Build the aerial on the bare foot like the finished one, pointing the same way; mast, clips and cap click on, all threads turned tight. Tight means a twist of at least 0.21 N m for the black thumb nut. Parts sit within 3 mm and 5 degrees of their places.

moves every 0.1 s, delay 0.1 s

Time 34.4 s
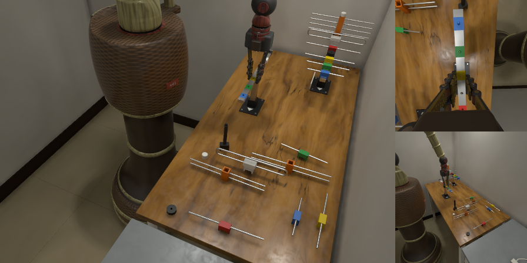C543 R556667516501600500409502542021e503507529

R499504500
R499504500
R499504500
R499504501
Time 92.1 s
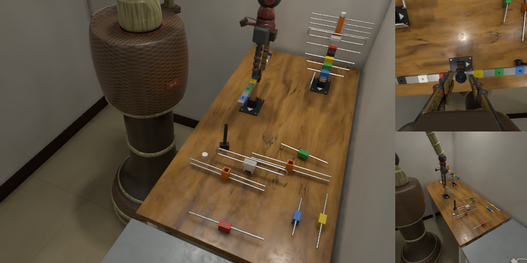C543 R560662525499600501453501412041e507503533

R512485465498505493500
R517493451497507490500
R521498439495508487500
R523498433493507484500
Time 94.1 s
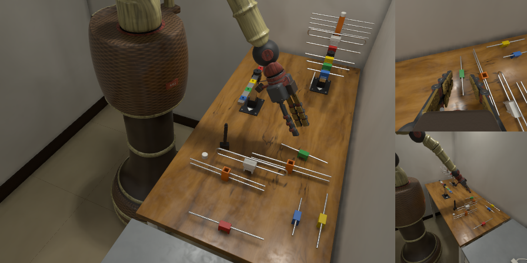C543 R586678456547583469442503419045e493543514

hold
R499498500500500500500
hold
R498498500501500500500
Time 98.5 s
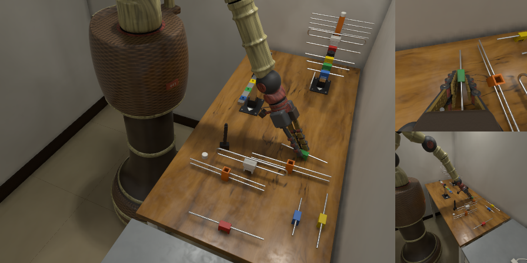C543 R593702452548581467444499417019e508559506

R498453500502499499500
R498438499501499498500
R498433500
R494435504499500498500
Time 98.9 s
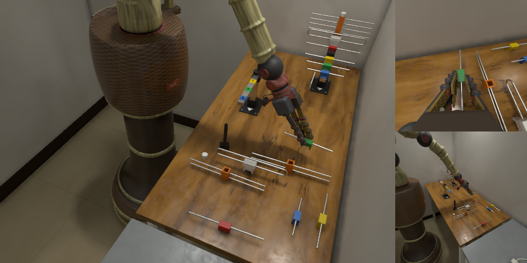C543 R593685452550581468445501417019e501548510

R489444510498499497500
R480455520497499496500
R472464528497498496500
R464474537497498495500
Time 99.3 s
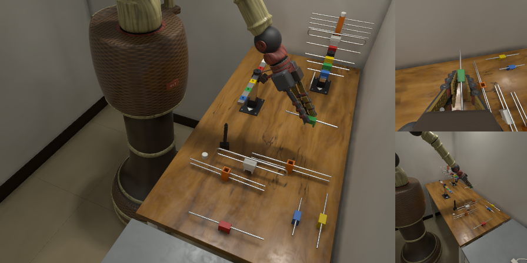C543 R589662456553578467445501416019e491531516

R459483543496497494500
R454492549496496493500
R452497551497495494500
R452500552498495495500
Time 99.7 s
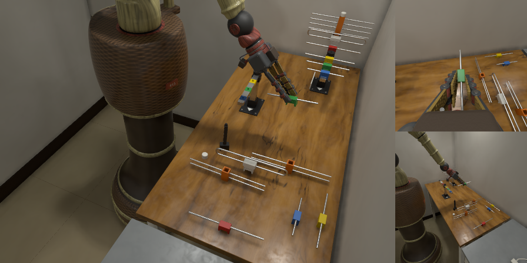C543 R573655472561571464449501414019e476522527

R453500551499495498500
R455501547501495503500
R460501541504495508500
R470505530506496513500
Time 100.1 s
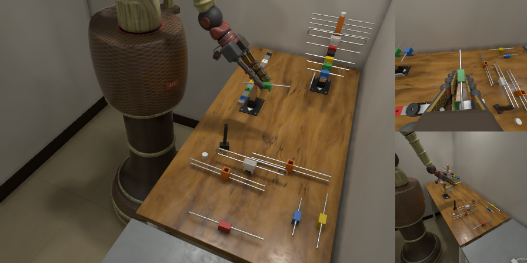C543 R555655492565568467454501411019e465515535

R480507520507498515500
R489510512505499511500
R493512508
R495509504
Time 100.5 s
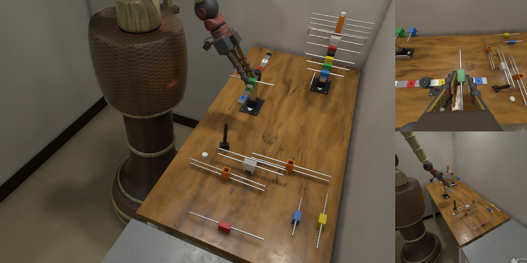C543 R546658501553581475457500410019e464510536

hold
hold
hold
hold
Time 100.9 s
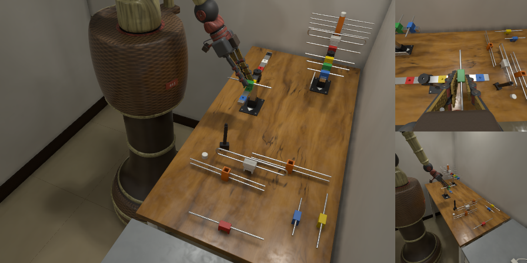C543 R545660502553581475458500409019e465511536

hold
hold
hold
R499498500
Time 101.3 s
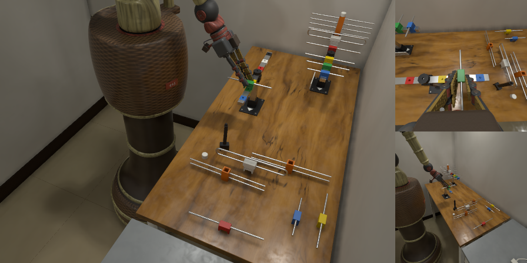C543 R545661502553581475458500409019e465511536

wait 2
R499500500
R498501501499500500500
R498502501
R498503501
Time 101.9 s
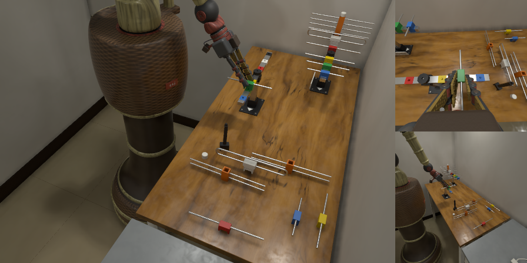C543 R545661502553581474458499409019e465511536

R498504500
R498505500
R498505500
R498504500
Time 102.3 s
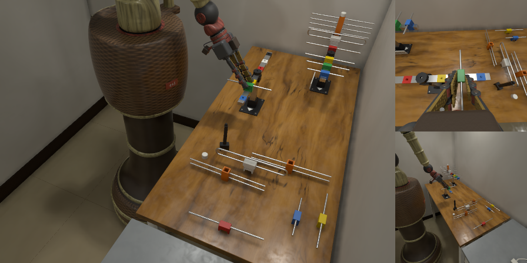C543 R545663502553581474458499409019e467513535

R498504501
R497504501501500501500
R496505501
R496507502501500502500
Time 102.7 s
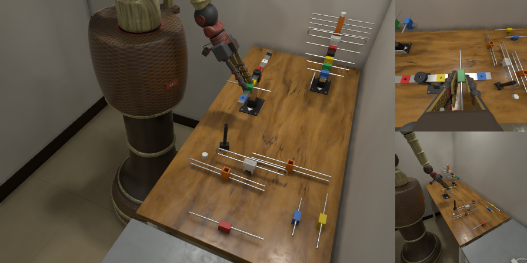C543 R545665502553581474458499409019e468514535

R495509502
R494512503502500503500
R493514503502500504500
R492516503502500505500
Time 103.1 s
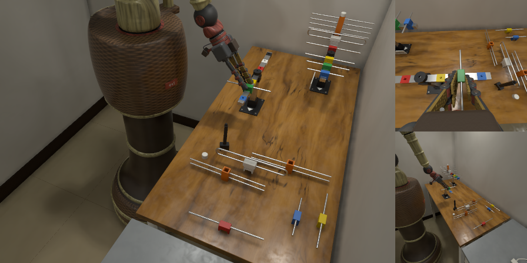C543 R545665502553580474457499410019e469514535

R492518504502500505500
R491520504
R500499500500500500500
hold
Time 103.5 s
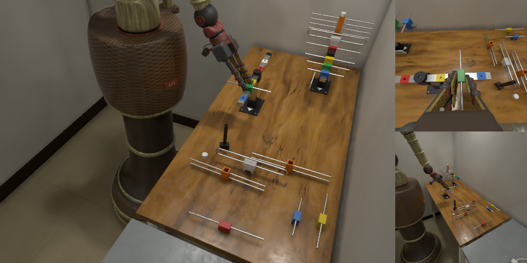C543 R545665502553581474457499410019e469514535

hold
hold
hold
hold
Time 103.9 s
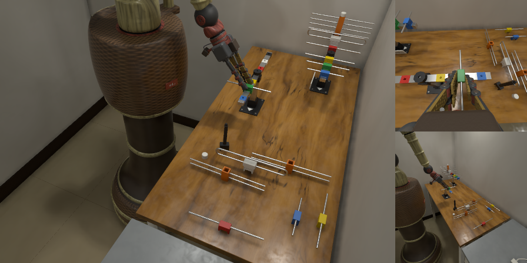C543 R545665502553581474457499410019e469514535

R500498500
R500496500
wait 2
R498498500
hold
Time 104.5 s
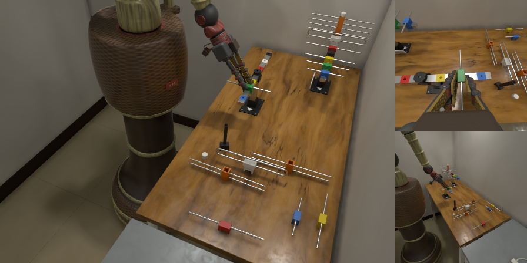C543 R545665502553581474457499410019e469514535

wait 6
R499498500500500500513
hold
hold
hold
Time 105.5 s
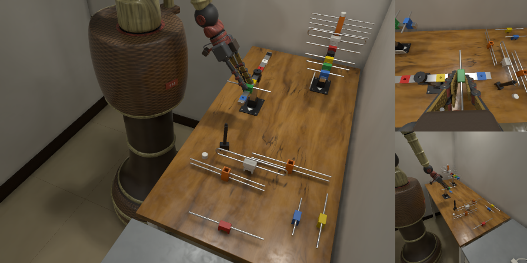C543 R545665502553581474457499410019e469514535

hold
R498499500
hold
hold
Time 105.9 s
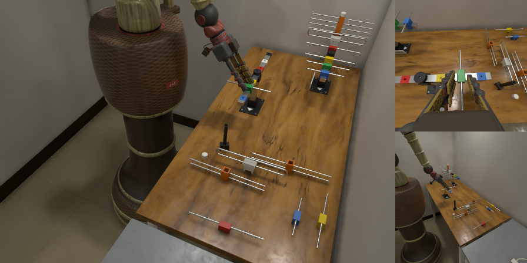C543 R545665502553581474457499410032e469514535

R498497501
R495491502
R491484503
R486476502
R482474499
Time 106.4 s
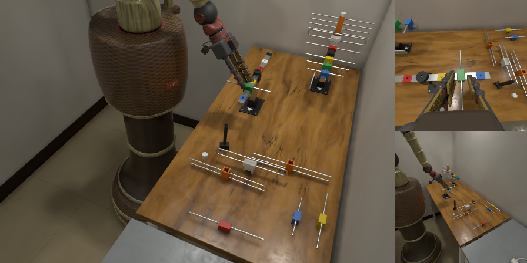C543 R544662502553581474457499410032e466511536

R484478488500502499500
R488487474500504499520
R491494457500506499500
R492497444500506500500
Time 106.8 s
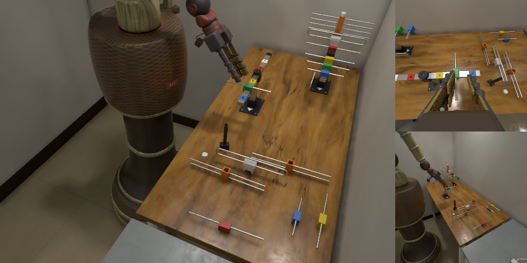C543 R538654498553580473455499411032e457507538

R491499435499505499500
R491499431499504499500
R490501431499503499500
R490503434499502498500
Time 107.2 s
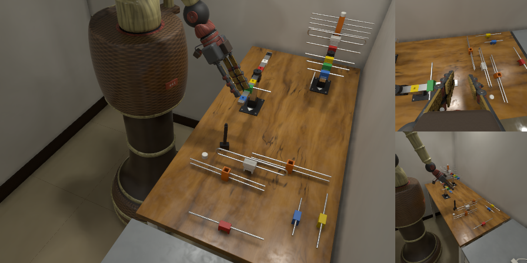C543 R536654478552580470450500413037e464506527

R491511443498500498500
R492519451498499499500
R494530461498498499500
R496539468499497499500
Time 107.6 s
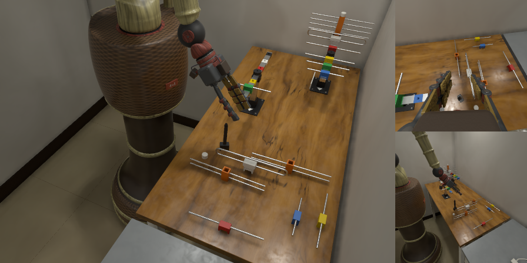C543 R533659451554579469450500413052e471509508

R496547480499495499500e515540452
R498546488499495499500e515540457
R498537496499496499500
R499524500
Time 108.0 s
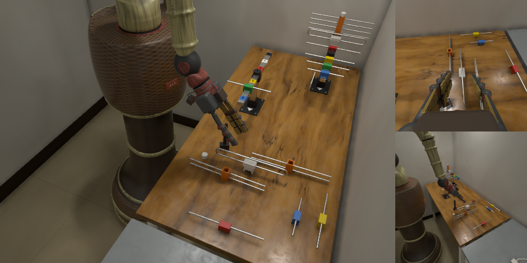C543 R532676441556578472455501411052e476523489

R499508502498499499500
hold
R500499501
hold
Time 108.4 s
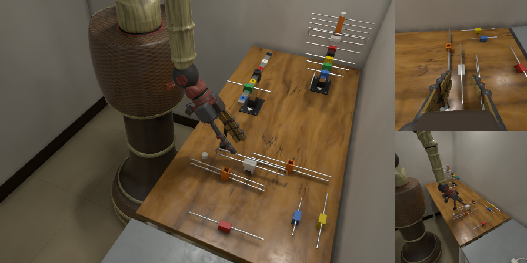C543 R531683441558577473457500410052e477530486

hold
hold
hold
R499498502
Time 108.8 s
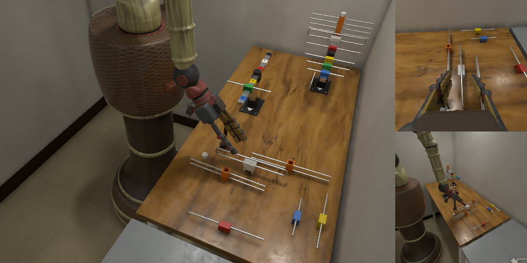C543 R532683440558577473457500410052e477530486

hold
hold
hold
R503504498
R508511495500500501500
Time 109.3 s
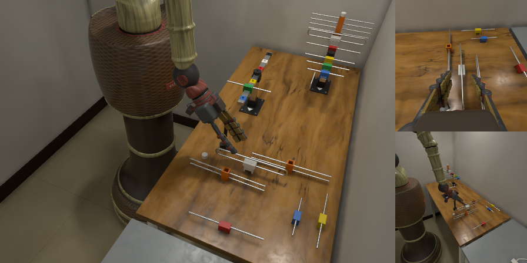C543 R532683441558577472457500410052e477530486

R512519493
R515523492
R516524492
R516522492500500500491
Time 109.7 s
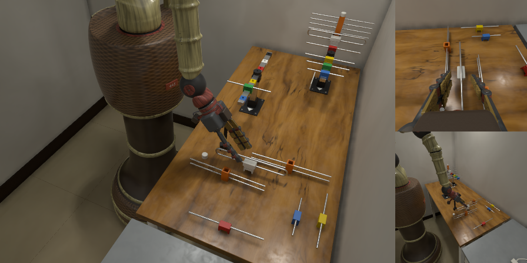C543 R537691438557578473457500410052e481536483

R514518494
R510513495
R505506498
hold
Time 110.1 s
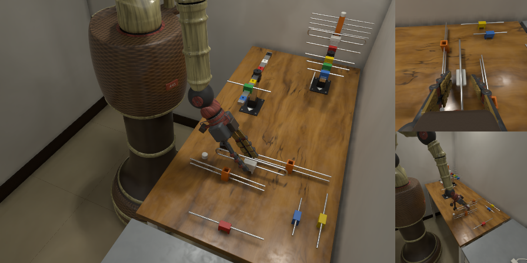C543 R543699435557578473457500410052e486545480

hold
R499498500500500500470
hold
hold
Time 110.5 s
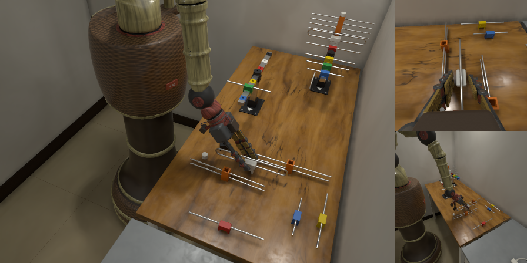C543 R543699435557578473457500410036e486545480

hold
hold
hold
hold
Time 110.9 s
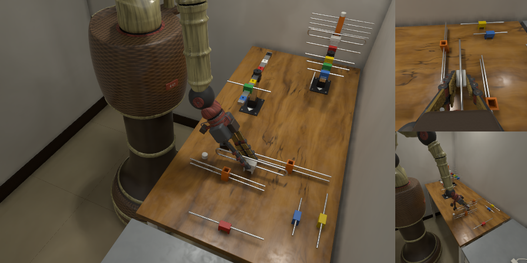C543 R543699435557578473457500410025e486545480

hold
hold
hold
R500490502
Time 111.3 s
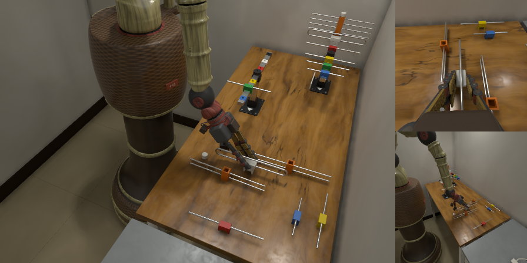C543 R543699435557578473457500410024e486545480

R500480505
R503464513
R504455523
R507448530
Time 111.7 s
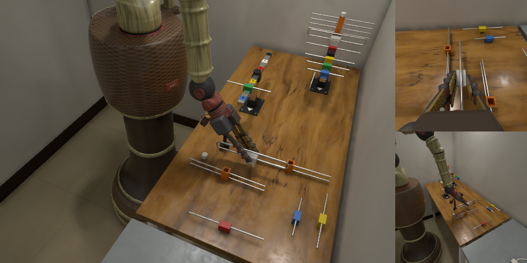C543 R544690438557578473457500410024e486539483

R508447536e493457540
R510447540
R511449545500501500500
R513454552501502500500
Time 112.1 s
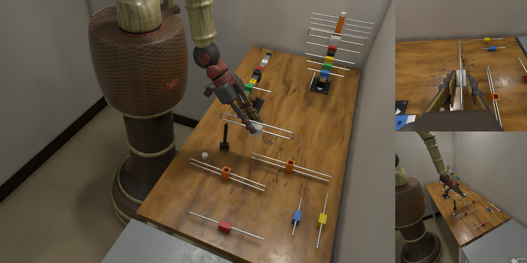C543 R546672450557578472457499410024e482521500

R514459559501502499500
R515467565500502499500
R516474568
R516481570501501500500
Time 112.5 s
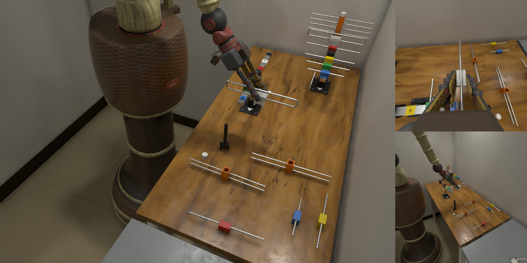C543 R552656473556577470453499412024e475509522

R517485569
R517489570
R518490571
R518492573
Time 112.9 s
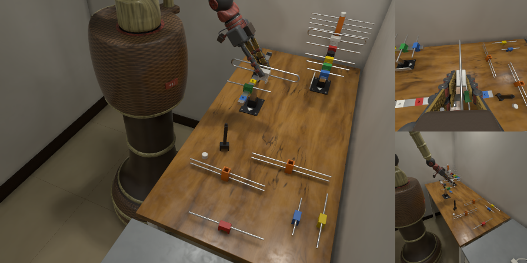C543 R559649504555578469452499412024e474503535

R517494574500498499500
R517499574500497499500
R516504573501496499500
R515511565
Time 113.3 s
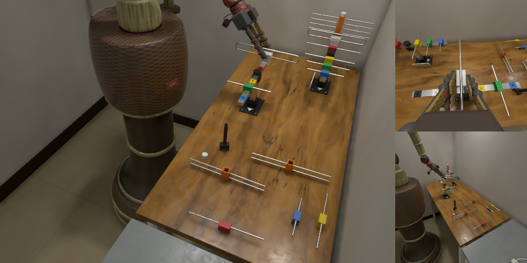C543 R566648533556577469453499411024e484499547

R512517555501497500500
R508520536501497500500
R504518519
R500511506
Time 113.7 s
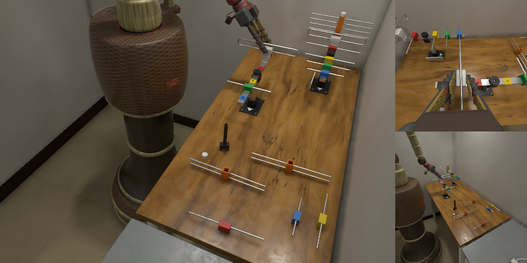C543 R570654551557577471456499410024e494504559

hold
hold
hold
R499499501
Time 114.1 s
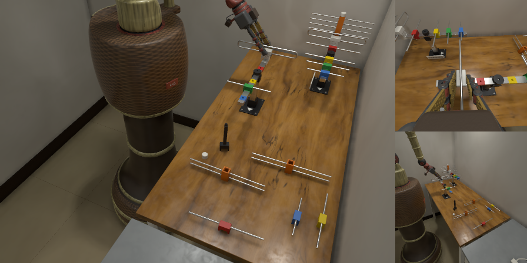C543 R570657553557577473457500410024e495506560

hold
R499499501
hold
hold
hold
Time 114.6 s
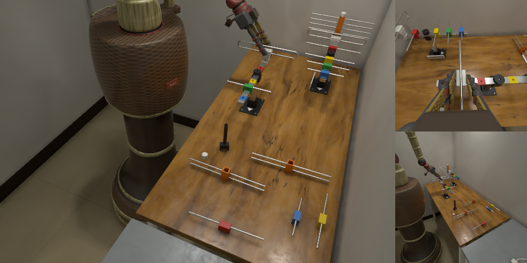C543 R570658553557577473457500410024e496506560

R498499499
R498500498
R498501498501500500500
R498502499
R498503500
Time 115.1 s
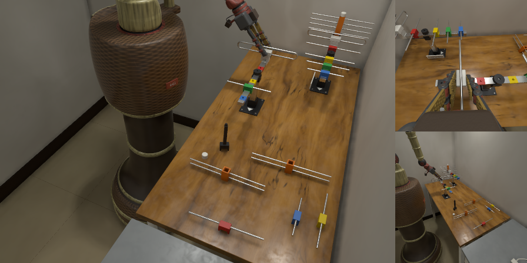C543 R570659553557578473457501410024e496507560

R498504500
R499504500
R498504500
R497504499
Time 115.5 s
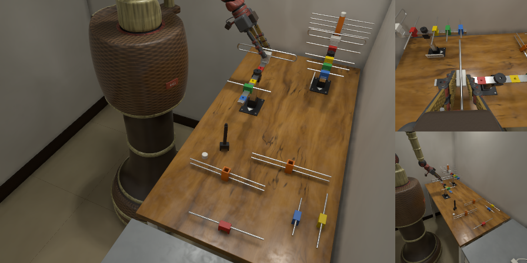C543 R570661553557578473457501410024e497508560

R497505499
R496505499500500501500
R495507498500500502500
R495509498
